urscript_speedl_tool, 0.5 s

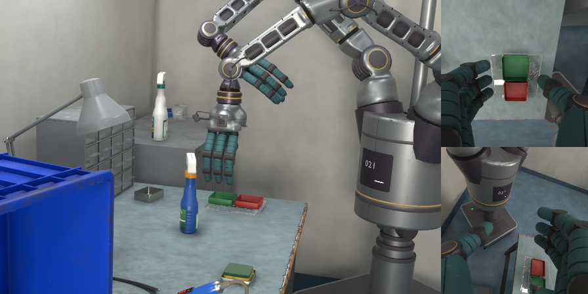R 228 208 2066, 79 58 -22, -8 -26 -96, 100, tips 0 -65 232, 37 62 234, 0 62 234, -37 63 235. L 38 462 1857, -1 100 -1, 26 2 97, 106, tips 0 68 232, 37 -65 235, 0 -66 235, -37 -66 235. Camera 578, 1 20 98, 100 -5 0

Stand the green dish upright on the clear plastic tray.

speedl(in_tool([0.000, 0.000, 0.000, 0.00, 0.00, 0.00]), a=5) # right
rq_move(128) # right
set_thumb([0.000, 0.000, 0.000]) # right
set_index([0.000, 0.000, 0.000]) # right
set_middle([0.000, 0.000, 0.000]) # right
set_ring([0.000, 0.000, 0.000]) # right
speedl(in_tool([-0.002, 0.000, -0.056, -0.01, 0.00, 0.00]), a=5) # left
rq_move(120) # left
set_thumb([0.000, 0.000, 0.000]) # left
set_index([0.000, 0.000, 0.000]) # left
set_middle([0.000, 0.000, 0.000]) # left
set_ring([0.000, 0.000, 0.000]) # left
